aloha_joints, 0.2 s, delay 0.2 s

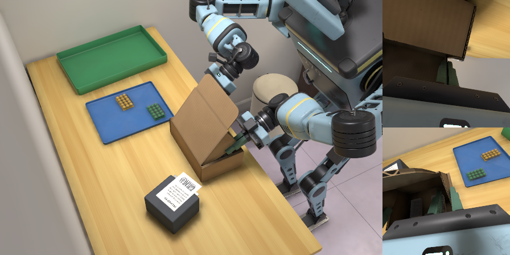R joints 123 32 -92 126 38 -93 97, 544 -95 132, 80 -1 -60, -4 -100 -3, 20. L joints 140 24 -125 129 -155 86 124, 548 106 101, 91 2 -41, -3 100 -2, 2. Torso joints 364. Base. Camera 993 749 1086, -29 -59 -75, -89 46 -1
[2.450, 0.420, -2.175, 2.250, -2.707, 1.501, 2.166, 0.02, 2.139, 0.554, -1.608, 2.200, 0.664, -1.622, 1.692, 0.18, 0.364, 0.000, 0.000, 0.000]

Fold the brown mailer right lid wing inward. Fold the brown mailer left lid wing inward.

[2.446, 0.416, -2.178, 2.246, -2.712, 1.509, 2.166, 0.00, 2.164, 0.528, -1.493, 2.288, 0.826, -1.758, 1.781, 0.24, 0.364, 0.000, 0.000, 0.000]
